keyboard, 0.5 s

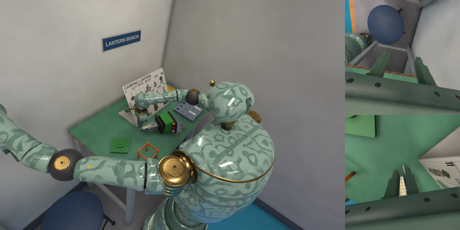R -43 847 775, 0 100 0, -44 0 90, 14. L -473 668 380, 0 100 0, -82 0 58, 54. Base. Camera 923, 14 67 73, 98 -20 0

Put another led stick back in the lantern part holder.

R> d5 f21 w3
